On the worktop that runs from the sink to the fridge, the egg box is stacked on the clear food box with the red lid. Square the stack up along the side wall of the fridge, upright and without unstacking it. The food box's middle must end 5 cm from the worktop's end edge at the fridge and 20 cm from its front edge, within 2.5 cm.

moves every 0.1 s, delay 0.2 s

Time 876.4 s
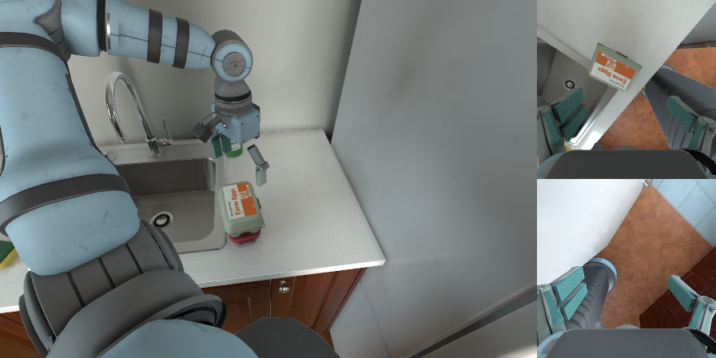C545 R660610244500600500568500427120e608571219 L487593351500600500568500427120e435517326

hold
L500500501
L499501505499501498500
L498503512497503495500
L496506520495505492500
L491510526493506490500
L486515530492507487500
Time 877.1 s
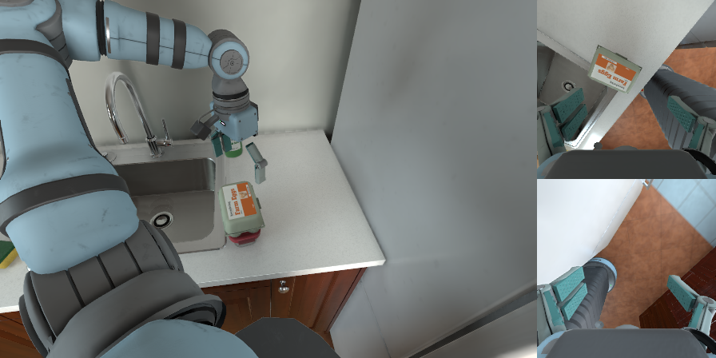C545 R660610244500600500568500427120e608571219 L486594355505600497566494425120e432523328

L480522530493508484500
L473530527493509481500
L467538521494508478500e486554500
L464544513497506477500e488558496
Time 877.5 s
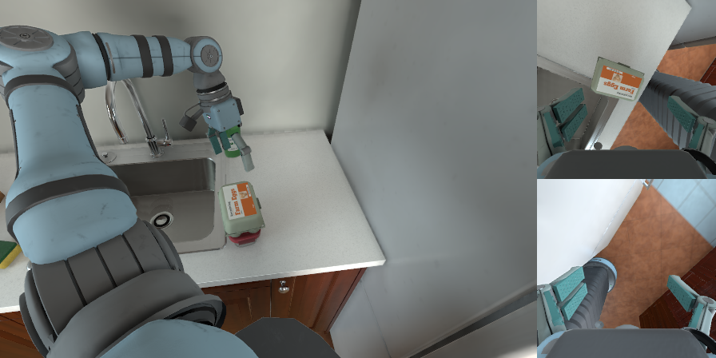C545 R660610244500600500568500427120e608571219 L479601367527595482553470420120e427540330

L464549504500505478500e492554493
L464552496502503479500
L467549488503501482500
L471545483504500485500
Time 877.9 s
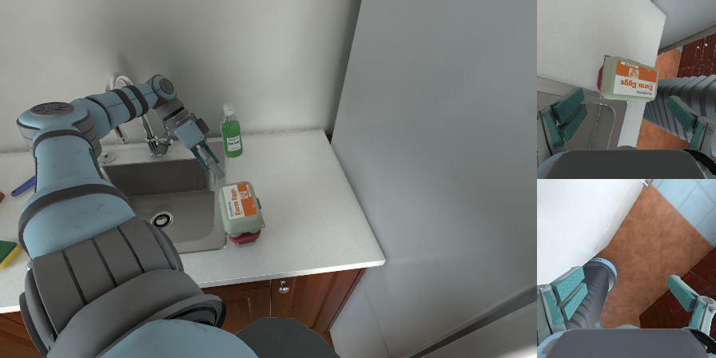C545 R660610244500600500568500427120e609571219 L464621371556578474530451418120e424564327

L478537483505500489500
L484528484504499492500
L491517489502499496500
L496508495501500499500
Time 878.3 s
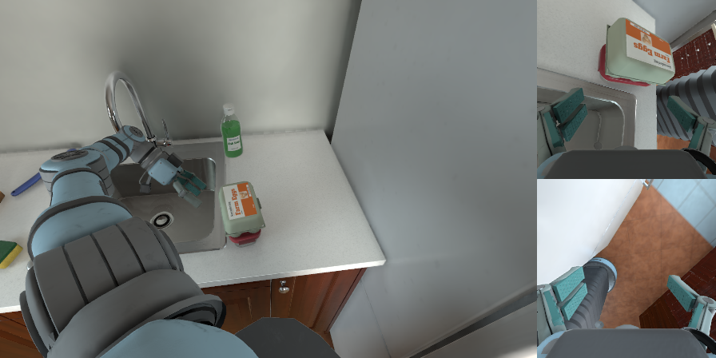C545 R660610244500600500568500427120e608571219 L453638364573564478518450415120e424578323

hold
hold
L503505496501499502460
L507511491502498503460
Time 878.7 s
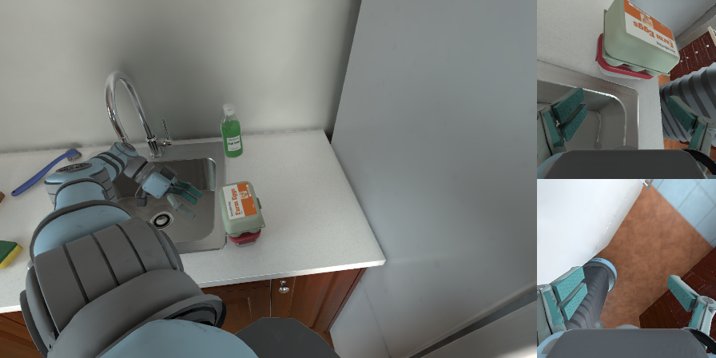C545 R660610244500600500568500427120e608571219 L452641362575563479518451415120e424580322

L512516486503497504460
L516519485504496504460
L519518487503496504500
L520513492502496504500
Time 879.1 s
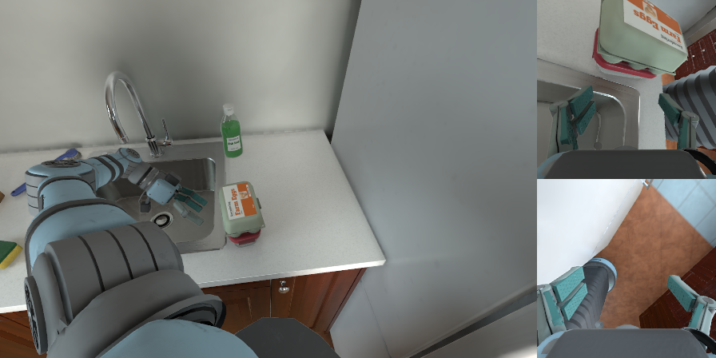C545 R660610244500600500568500427120e608571219 L456647358572567484523455414079e417572319

L519507497
L517504501501499501500
L514501503
L511500503
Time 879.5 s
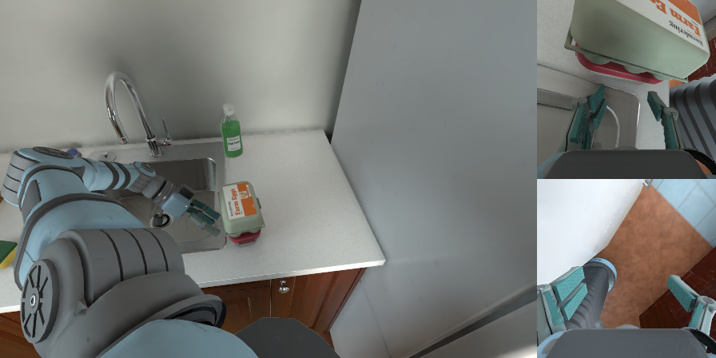C545 R660610244500600500568500427120e608571219 L464652355570570488528458414068e416570319

L510500504
L512500505500500500500
L517500506500501500500
L521500507501501500500
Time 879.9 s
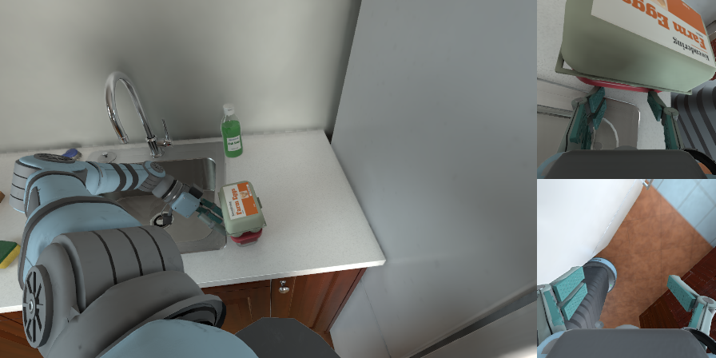C545 R660610244500600500568500427120e609571219 L469652357570571489528458413068e417574318

L525501509503501501500
L528501510505502502500
L531502511507502503500
L532502511509501503500
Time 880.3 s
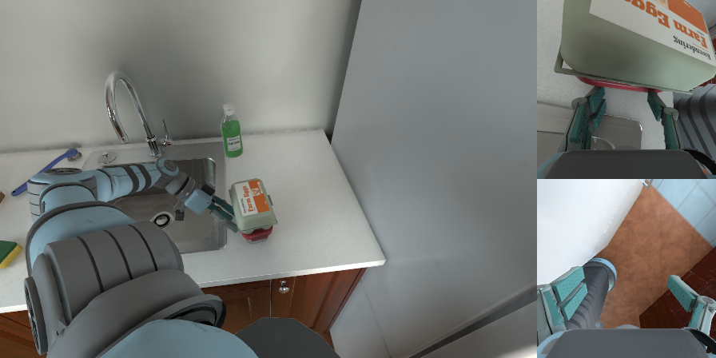C545 R660610244500600500568500427120e608571219 L478652360569572489526461412068e421582318

L531503511510500504500
L531503510510498504500
L532503509510496504500
L533502508510495503500
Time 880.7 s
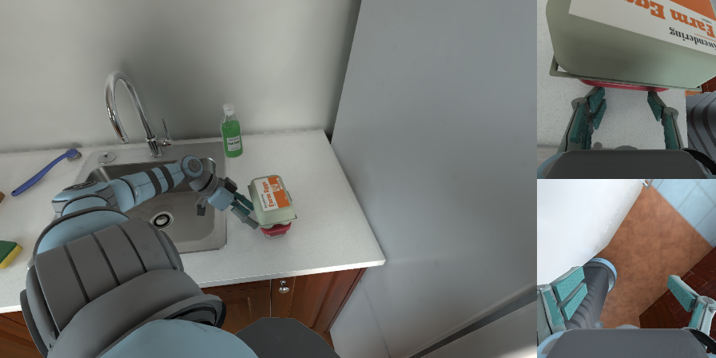C545 R660610244500600500568500427120e608571219 L492653365564577497527474407068e427590318

L532501508508497503500
L532501509506499502500
L533501509504501501500
L533501509
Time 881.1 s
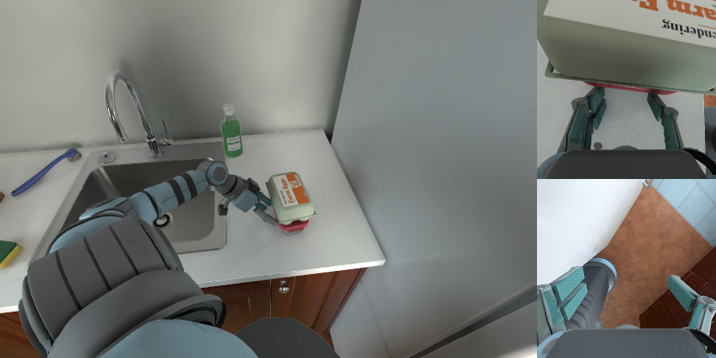C545 R660610244500600500568500427120e608571219 L506654369560580509532487406068e437600317

L532501509501501500500
L532500508500502500500
L531500507500502500500
L532500507
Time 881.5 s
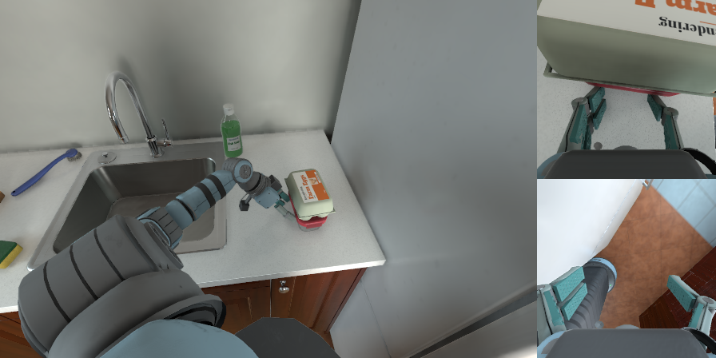C545 R660610244500600500568500427120e608571219 L520655373559580510530489405068e453606318

L532499508501501500500
L532499508501502500500
L531500507
L528500506501501500500
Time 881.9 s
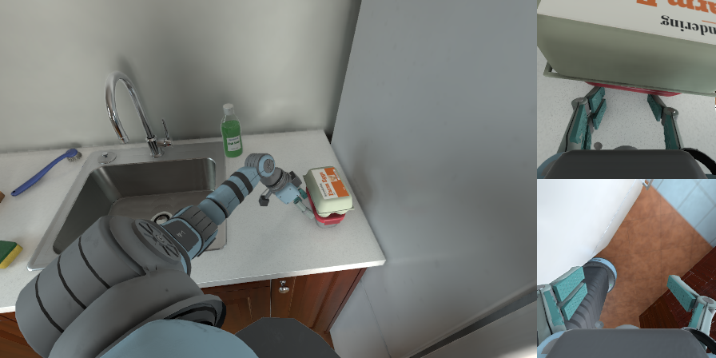C545 R660610244500600500568500427120e608571219 L534654376559580508527489404068e470606321

L523500505
L519500503500500499500
L514500502
L509499502
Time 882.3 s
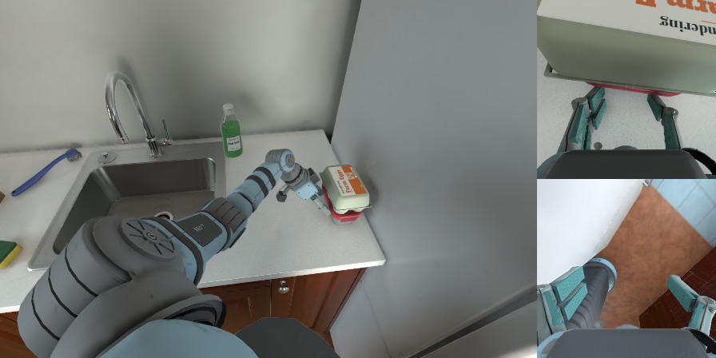C545 R660610244500600500568500427120e608571219 L546655379559580507525490404068e481603323

L505499501
hold
hold
L493498499
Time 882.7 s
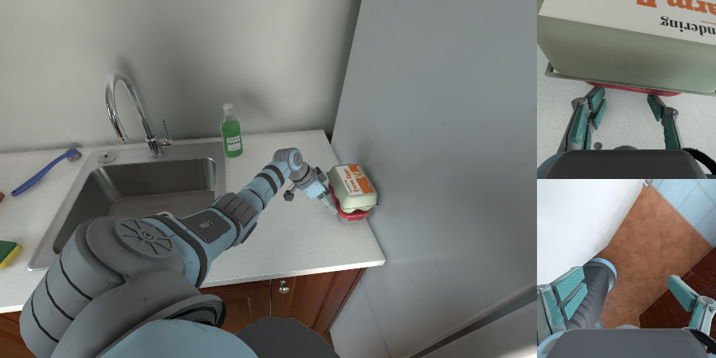C545 R660610244500600500568500427120e608571219 L549654379560580507525489404068e484602324

L485495498500500500540
L477489497500500500540
L471482497500500500540
L470477496500500500540
